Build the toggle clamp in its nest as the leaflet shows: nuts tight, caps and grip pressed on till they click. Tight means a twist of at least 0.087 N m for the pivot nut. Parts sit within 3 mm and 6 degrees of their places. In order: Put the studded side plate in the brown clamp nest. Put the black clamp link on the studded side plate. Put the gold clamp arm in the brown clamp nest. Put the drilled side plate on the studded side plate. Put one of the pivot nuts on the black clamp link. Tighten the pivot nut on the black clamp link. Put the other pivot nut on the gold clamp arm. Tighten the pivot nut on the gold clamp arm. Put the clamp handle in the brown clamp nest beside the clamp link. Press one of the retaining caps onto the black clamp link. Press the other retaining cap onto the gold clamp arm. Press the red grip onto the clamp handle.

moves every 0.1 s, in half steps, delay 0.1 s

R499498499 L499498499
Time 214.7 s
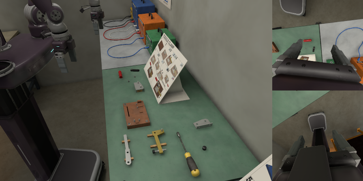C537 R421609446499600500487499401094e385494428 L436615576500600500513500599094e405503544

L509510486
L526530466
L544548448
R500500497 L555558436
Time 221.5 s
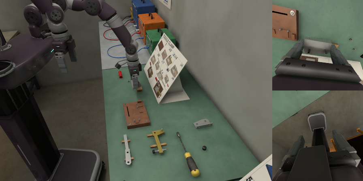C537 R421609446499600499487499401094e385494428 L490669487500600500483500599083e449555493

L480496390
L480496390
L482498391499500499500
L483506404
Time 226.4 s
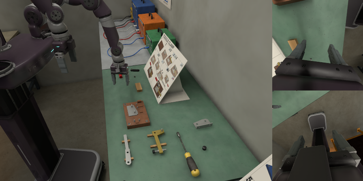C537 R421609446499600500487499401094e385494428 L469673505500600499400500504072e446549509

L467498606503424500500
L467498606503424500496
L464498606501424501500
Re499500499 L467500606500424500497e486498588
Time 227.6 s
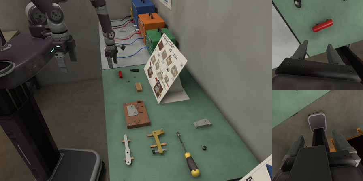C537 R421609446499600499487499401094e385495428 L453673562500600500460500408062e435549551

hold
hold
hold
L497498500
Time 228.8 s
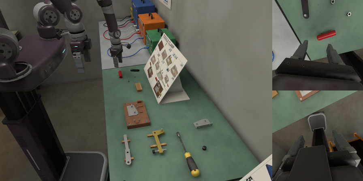C537 R445609443499600499496499400094e415494421 L466673562500600500468500405062e452549549

B564483535
B564483535
B561484534
B557484531
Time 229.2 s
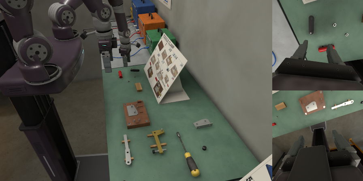C537 R473609442499600499507499400094e444495418 L482673563500600500478500402062e469549549

B551486527
B543488523
B533491519
B523493513
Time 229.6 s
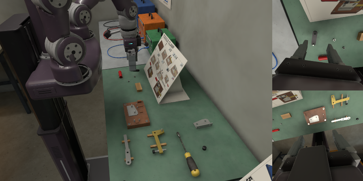C537 R496609444499600499515499401094e465494417 L495673565499600500486500401062e480549550

B513496507
hold
R494498497
hold
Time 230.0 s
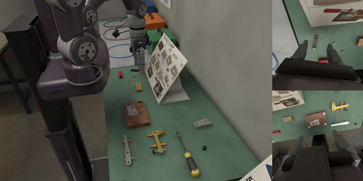C537 R499609444499600499516499401094e469494417 L496673565500600500488500401062e482549550

hold
hold
L499524501500502500487
L493548507500502500478
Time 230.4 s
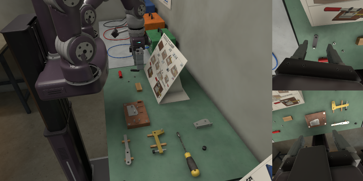C537 R499609444499600499516499401094e469495417 L496674566500600500487500401062e482550550

L490556510500502500500
L491548508
L494538503501502499500
L499528499
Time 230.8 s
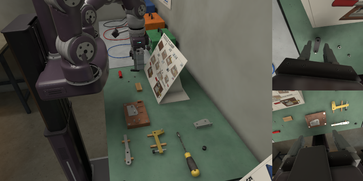C537 R499609445499600499516499401094e469494417 L495685568500600499486499401040e482561552

L500518497
L499512499
L497508497
L497506497
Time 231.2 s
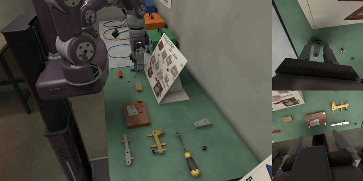C537 R499609444499600499516499401094e469494417 L495689568500600500486500401040e482565552

L499504499
hold
hold
L497498497500500500460
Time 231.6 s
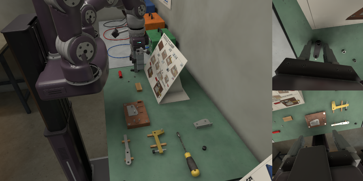C537 R499609445499600499516499401094e469494417 L495690568500600500486500401040e482565552

hold
hold
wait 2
L500498497
hold
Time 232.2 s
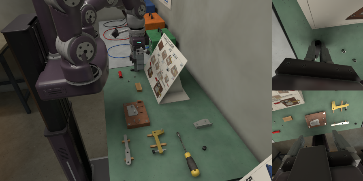C537 R499609444499600499516499401094e469494417 L495691568500600500486500401019e482566552

hold
L499498499
R499504496500504500496 L499492499
R503528483500520500500 L499466499
R510556467500538500495 L499436496500502500500
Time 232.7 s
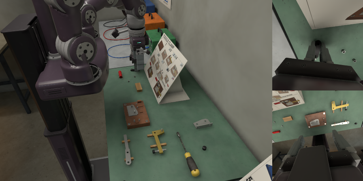C537 R499611443499600499510499401090e471495418 L495688568500600500486500401019e482563552

R516578456501554499500 L499420479500512500500
R518590448501564499494 L497420458500528500500
R518598445501570499500 L494444426499554501500
R520598446500570497495 L492474404499574501500
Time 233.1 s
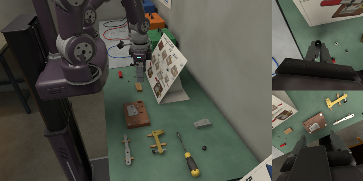C537 R502627435498600500473499404079e485506422 L495674562501600501472501404019e483548547

R517590452500564497500 L492494401499578501500
R516580456500556497500 L492498409499572501500e535494459
R514578455500556497494 L490498408500572500500e540496455
R516588451500562497500 L489498398500580500500
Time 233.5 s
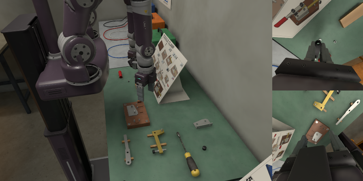C537 R506646426499600500434499425068e499521421 L493673543500600500427500432019e490545538

R517596446501568499495 L490498391500584500500
R520596446501568499500 L493498388499586501500
R518590445501562499497 L492500387499588501500
R520570443500548497500 L492498390497586500500
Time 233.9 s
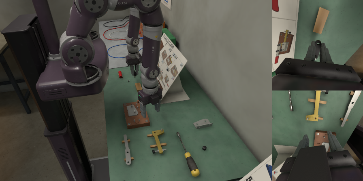C537 R510666416498600500407499464060e510540413 L492673520499600501401499487019e499546520

R518550445500532497500 L492498390497586500500
R517528449500516497500 L490498388497588500500
R513512459 L490498388497588500500
R507504479 L490500388497586500500
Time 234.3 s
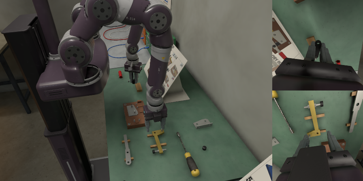C537 R514675405499600501401499483060e514548403 L490673497500600501412499548019e504547494

R501500496499500499500 L490500391497586500500
Re429506500 L493500394497586500500
Re431506498 L493502400497576500500
Re429506497 L493508408497554500500
